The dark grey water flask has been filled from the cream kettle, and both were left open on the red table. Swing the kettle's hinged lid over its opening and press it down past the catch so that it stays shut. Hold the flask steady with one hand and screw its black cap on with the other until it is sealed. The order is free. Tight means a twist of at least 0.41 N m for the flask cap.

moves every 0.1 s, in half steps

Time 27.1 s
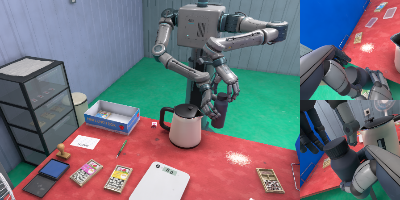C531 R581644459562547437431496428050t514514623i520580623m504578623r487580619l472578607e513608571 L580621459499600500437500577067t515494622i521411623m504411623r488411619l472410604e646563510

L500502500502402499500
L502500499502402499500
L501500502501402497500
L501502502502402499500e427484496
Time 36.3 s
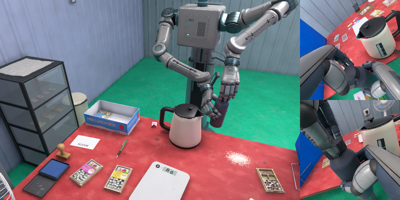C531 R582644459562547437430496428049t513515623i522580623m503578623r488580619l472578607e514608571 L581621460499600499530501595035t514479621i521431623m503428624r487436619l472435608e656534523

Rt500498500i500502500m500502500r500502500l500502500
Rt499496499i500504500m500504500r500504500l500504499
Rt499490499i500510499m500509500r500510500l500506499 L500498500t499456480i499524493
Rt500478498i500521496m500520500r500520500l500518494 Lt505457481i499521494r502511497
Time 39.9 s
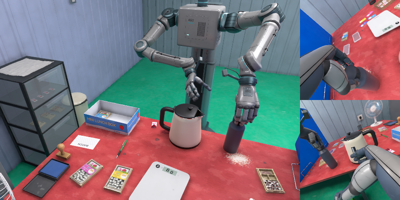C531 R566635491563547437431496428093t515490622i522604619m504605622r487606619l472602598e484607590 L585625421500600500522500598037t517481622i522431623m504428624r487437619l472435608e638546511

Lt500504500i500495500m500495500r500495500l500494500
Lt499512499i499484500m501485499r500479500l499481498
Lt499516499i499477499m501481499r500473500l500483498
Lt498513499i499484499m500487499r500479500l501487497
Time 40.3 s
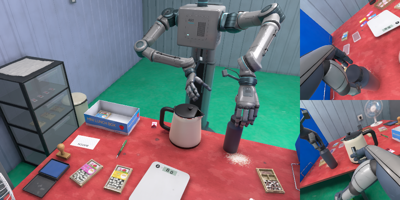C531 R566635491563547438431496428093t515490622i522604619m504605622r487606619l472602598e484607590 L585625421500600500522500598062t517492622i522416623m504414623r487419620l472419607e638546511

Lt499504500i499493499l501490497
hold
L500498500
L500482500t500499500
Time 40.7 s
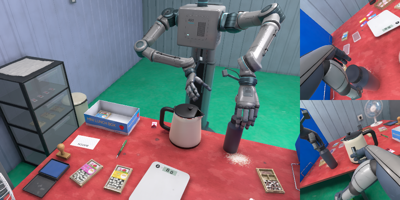C531 R566635491563547438431496428093t515490622i522604619m504605622r487606619l472602598e484607590 L585625421500600500522500598072t515496622i521409622m504409623r487409620l473409604e638546511

L501464502
L503442514494496502500
L506426530486490503500
L512422547480486505500
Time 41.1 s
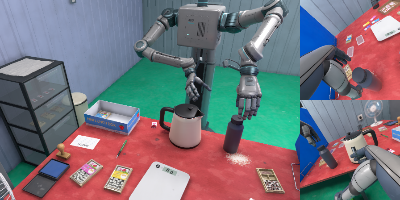C531 R566635491563547438431496428093t515490622i522604619m504605622r487606619l472602598e484607590 L586613423499600495518505598072t515496622i521409622m504409623r487409620l473409604e643538515

L513428555479484507500
L510444545483486506500
L506464530489490504500
L503484514494494502500
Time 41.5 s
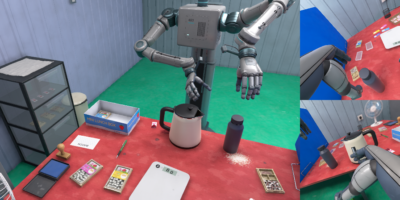C531 R566635491563547438431496428093t515490622i522604619m504605622r487606619l472602598e484607590 L588601432495598481508519598072t515496622i521409622m504409623r487409620l473409603e652530523

hold
hold
hold
hold
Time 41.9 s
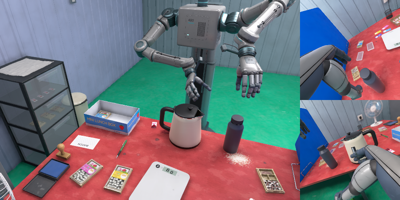C531 R566635491563547438431496428093t515490622i522604619m504605622r487606619l472602598e484607590 L588600433495598480507520598072t515496622i521409622m504409623r487409620l473409603e652529524

L500500500
hold
hold
hold
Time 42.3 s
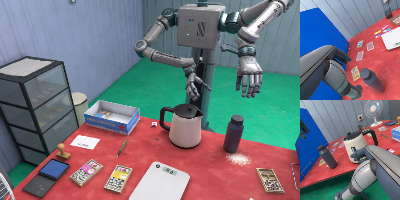C531 R566635491563547438431496428093t515490622i522604619m504605622r487606619l472602598e484607590 L588600433495598481507520598072t515496622i521409622m504409623r487409620l473409603e652529524

done
